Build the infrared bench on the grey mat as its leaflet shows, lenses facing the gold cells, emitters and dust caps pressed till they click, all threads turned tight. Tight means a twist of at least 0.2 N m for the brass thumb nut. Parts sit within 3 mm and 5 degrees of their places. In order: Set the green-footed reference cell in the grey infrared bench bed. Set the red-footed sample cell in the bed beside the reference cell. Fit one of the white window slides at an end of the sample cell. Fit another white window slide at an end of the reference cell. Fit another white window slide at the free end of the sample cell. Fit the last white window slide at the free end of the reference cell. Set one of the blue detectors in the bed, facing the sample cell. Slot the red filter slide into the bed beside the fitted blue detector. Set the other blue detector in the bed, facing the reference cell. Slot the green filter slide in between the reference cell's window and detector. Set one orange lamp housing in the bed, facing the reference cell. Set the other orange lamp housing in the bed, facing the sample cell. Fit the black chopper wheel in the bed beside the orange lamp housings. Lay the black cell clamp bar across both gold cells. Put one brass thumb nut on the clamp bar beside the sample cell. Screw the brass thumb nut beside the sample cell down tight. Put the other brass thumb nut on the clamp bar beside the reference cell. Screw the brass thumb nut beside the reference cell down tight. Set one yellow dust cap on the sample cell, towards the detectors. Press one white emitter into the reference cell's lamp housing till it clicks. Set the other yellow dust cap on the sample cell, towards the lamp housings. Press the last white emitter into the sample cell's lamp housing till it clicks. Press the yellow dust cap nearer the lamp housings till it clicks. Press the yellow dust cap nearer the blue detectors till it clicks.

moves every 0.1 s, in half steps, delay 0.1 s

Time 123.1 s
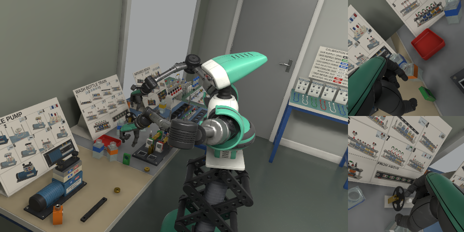C525 R471678651500600500437500577024t515520625i515574625m506543574r490540566l478539560e547609689 L475686561500600500590500456025t515481624i515426625m506456574r490460566l479461559e526616472

hold
hold
R506496527501494498500t500497500i500502500 L502518501500484500500t500502500i500498500
R516492559503488497500 L506536502500470500500
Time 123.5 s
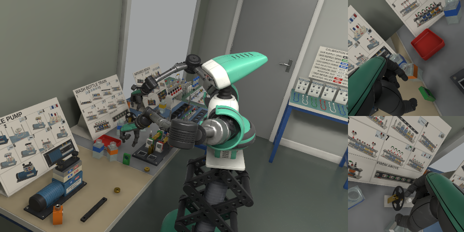C525 R472678652500600500436500577024t515520625i515574625m506543574r490540566l478539560e549609691 L475686561499600500590500457025t515481624i515425625m506456574r490460566l479461559e525616473

R520492592506482493500 L505546504500476500500
R518494614507478492500e576540554 L503544503500490500500
R507498623509474492500e575542548 L502530501
R495500626511474493500
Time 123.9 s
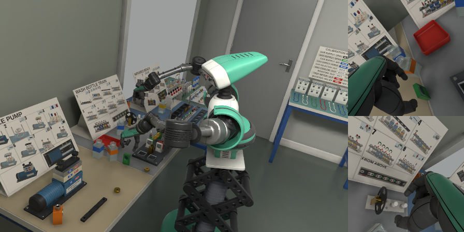C525 R475677675505600506424500565027t514517625i515576625m506543574r490540566l478539560e564616701 L476696562500600500595500470028t515483624i515424625m506456574r490460566l479461559e521619476

R482500622511472493500 L500500500500500500500
R468502620511472493500
R453506615510472495500
R440508609512472495500
